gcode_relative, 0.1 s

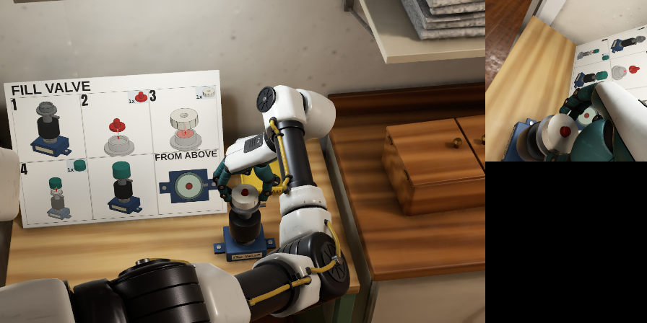R 466 -438 158, 1 0 -100, 43 90 1, 50, tips 15 13 125, 24 79 126, 7 78 126, -10 40 66, -21 39 60. Base. Camera -410 -112 1187, 66 -24 -71, -34 -94 0

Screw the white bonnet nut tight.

G91 G1 X0.0 Y0.0 Z0.0 A0.0 B0.0 C0.0 S41.4
M100 (thumb) 0.0 1.4 0.0
M100 (index) 0.0 -2.4 0.0
